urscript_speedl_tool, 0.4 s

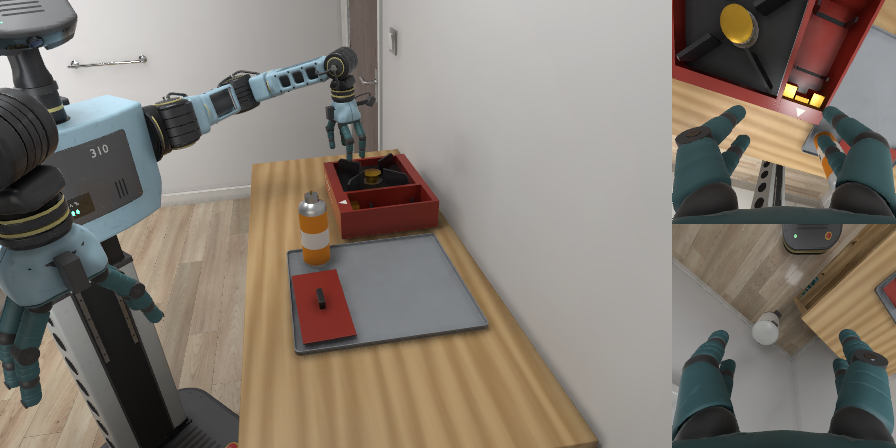R -275 335 342, 0 100 0, 60 0 80, 112, tips 19 -66 131, 19 66 131, -19 66 131, -19 -66 131. L 4 457 1145, 2 100 3, 46 2 -89, 80, tips 18 48 131, 19 -48 131, -19 -48 131, -19 48 131. Camera 685, -3 52 86, 100 5 0

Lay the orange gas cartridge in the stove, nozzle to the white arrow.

speedl(in_tool([0.000, 0.000, 0.000, 0.00, 0.00, 0.00]), a=5) # right
rq_move(0) # right
set_thumb([0.000, 0.000, 0.000]) # right
set_index([0.000, 0.000, 0.000]) # right
set_middle([0.000, 0.000, 0.000]) # right
set_ring([0.000, 0.000, 0.000]) # right
speedl(in_tool([-0.174, 0.176, -0.034, -0.04, -0.02, 1.14]), a=5) # left
rq_move(72) # left
set_thumb([0.000, 0.000, 0.000]) # left
set_index([0.000, 0.000, 0.000]) # left
set_middle([0.000, 0.000, 0.000]) # left
set_ring([0.000, 0.000, 0.000]) # left
